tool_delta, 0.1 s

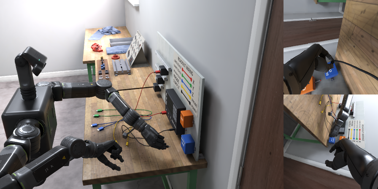R -111 716 829, 70 71 -13, 18 0 98, 19, tips 15 23 124, 15 71 126, 7 44 74, -10 41 66, -21 39 59. L 87 843 1098, 78 61 14, -18 0 98, 0, tips 7 -36 124, 17 -54 125, 7 -45 63, -10 -43 56, -22 -42 51. Base. Camera 908, -1 44 90, 100 3 0

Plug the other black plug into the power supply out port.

R500500500500500500499t500501500m500500499r500500500l500500500 L488492532501499501500t513474491i504524488m500500500r500500500l500500500 B500500500
